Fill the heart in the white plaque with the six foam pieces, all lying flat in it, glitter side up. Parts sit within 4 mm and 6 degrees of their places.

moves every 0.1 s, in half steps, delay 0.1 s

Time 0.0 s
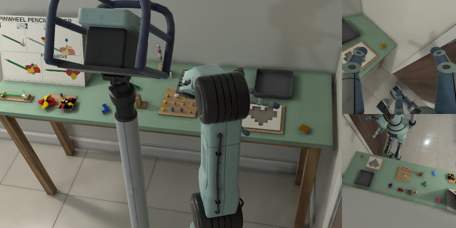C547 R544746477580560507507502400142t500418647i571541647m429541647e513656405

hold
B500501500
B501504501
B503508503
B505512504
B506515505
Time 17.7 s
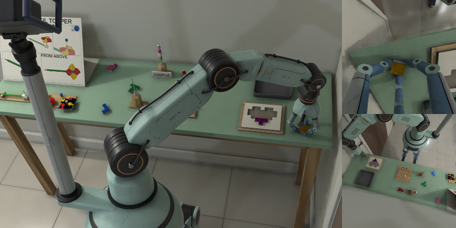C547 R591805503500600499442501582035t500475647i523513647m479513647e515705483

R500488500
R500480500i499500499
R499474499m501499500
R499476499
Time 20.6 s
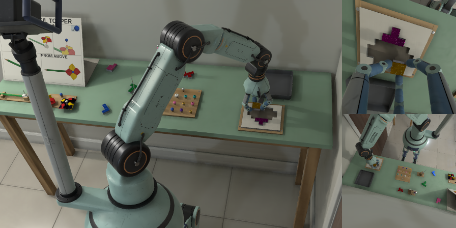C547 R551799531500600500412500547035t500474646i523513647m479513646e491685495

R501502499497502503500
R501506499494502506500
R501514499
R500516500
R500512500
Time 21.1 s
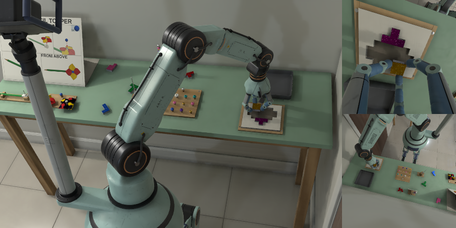C547 R551801531498600497412499548035t500474646i523513647m479513646e492687496

R500506500m501499500
hold
hold
hold
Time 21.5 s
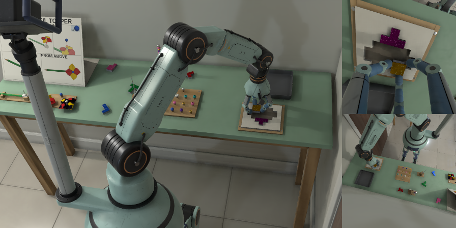C547 R551802531498600497412499548035t500474646i523513647m479512647e493688496

R500502503
R501502504
Ri499500500m499500500
Rt500499500i501501500m498501500
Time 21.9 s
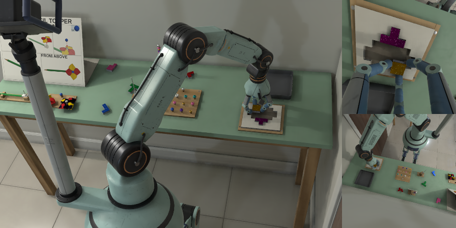C547 R551802531498600498412499548035t500474646i524513647m479512646e493688496

Rt500496500i503502500m496502500
Rt500496500i504502500m496503501
Ri502501500
Rm496502501
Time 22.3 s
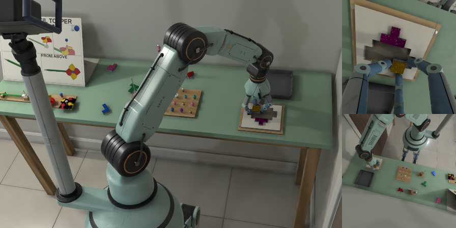C547 R552803531498600498412499548040t500471646i526515647m478513646e493688496

Rm496502501
R499500501
R499496501m496502501
R500490500
R500480500m498501500
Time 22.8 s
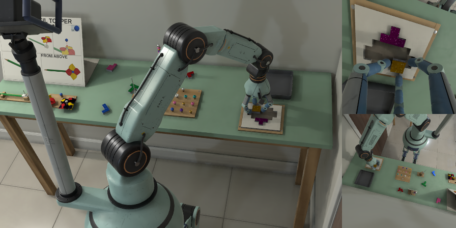C547 R551802532498600498412499548044t500470646i527515647m474515647e493688496

R500472500i499500499m501499499
R496470504504500493500t500501500i498499499m503498499
R486474511509498483500t500503500i497498500m504498500
R463482528519496471500t500501500i499500500m501500500
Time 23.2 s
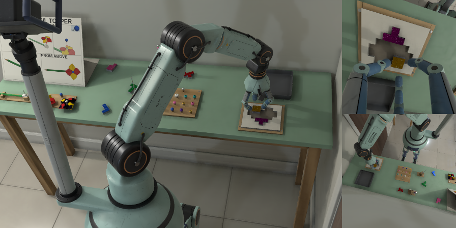C547 R551797532500600499412500548043t500470646i526515646m474515646e490685495

R441484546528492460500i499500500m501500500
R424486559529490464500t500501500i499500500m502499500
R418490568526490475500t500501500
R415496573520490489500
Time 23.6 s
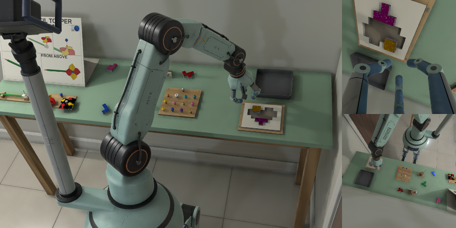C547 R540793542524596516412515545040t500472646i524514646m476514646e475674492

R418500573510490502500i499499500
R417500575506490506500m499500500
R418500576506490506500
R417500575508490506500
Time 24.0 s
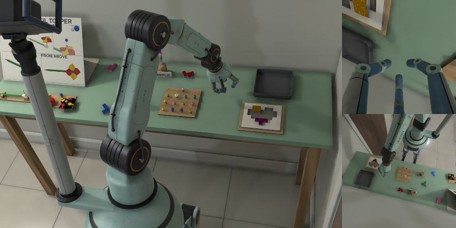C547 R523793558526593527409514539037t500473646i523513646m477513647e467672495

R418500573508488506500
R418500573503488509500
R418504576493490513500
R422512578477492519500
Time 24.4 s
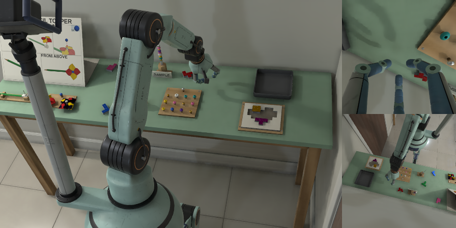C547 R505793575520592533406509532037t500473646i523513646m476513647e462674500

R428520572461492523500
R445524556457492522500
R464526537463494516500
R481520518479498509500
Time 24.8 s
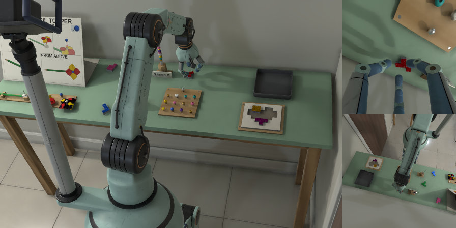C547 R489796589504599510403502526037t500473646i523513646m476513647e462687514

R496510504
R500504500
R500502500500500500500
hold
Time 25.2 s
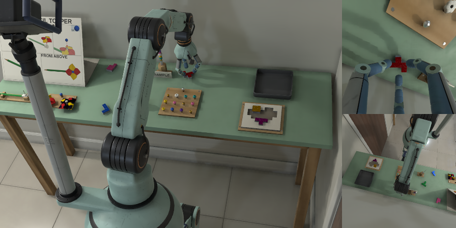C547 R487799591500600500403500525037t500473646i523513646m476513647e462693520

hold
R503510500
R504520501
R501524501
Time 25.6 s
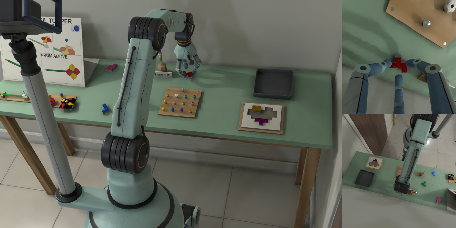C547 R487800591500600500403500525037t500473646i523513646m476513647e463694520

R500520500
R500516500
R501510501
hold
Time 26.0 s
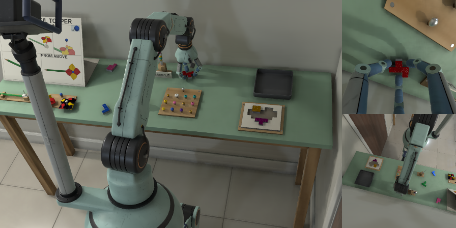C547 R487805592500600500403500525037t500473646i523513646m476513647e463696521

hold
Rt500505500i496498500m505498500
Rt500510500
Rt500504500
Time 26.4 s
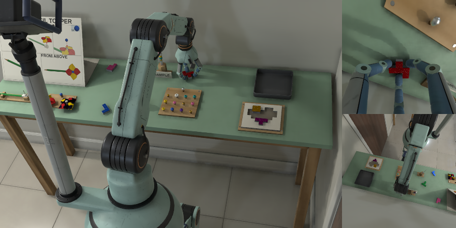C547 R487805592500600500403500525034t500475646i522512646m478512647e463697522

Rt500505500i496498500m505497500
Ri496498500m504497500
Rt500503500
Rt500501500i499500500m501499499
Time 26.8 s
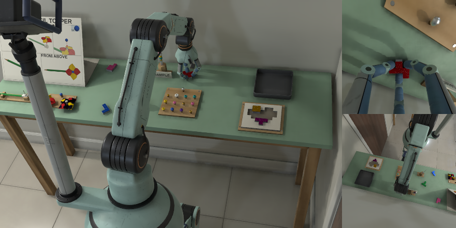C547 R487805592500600500403500525022t500481647i517510647m483510647e463696522

hold
hold
R500494500
R500488500
R500480500
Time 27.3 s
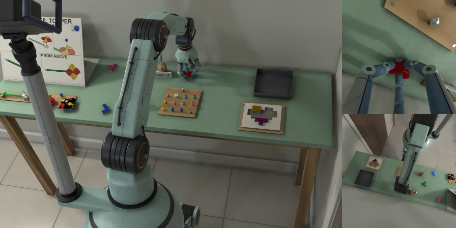C547 R487805592500600500403500525023t500481647i517510647m483510646e463696521

R500474500
R500476500
R499482499
R500488500
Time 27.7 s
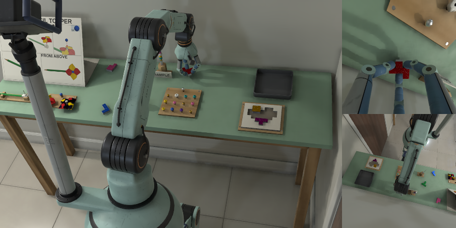C547 R487800592500600500403500525023t500481647i517510647m483510646e463694520

R500496500
hold
hold
R503492497504502499500
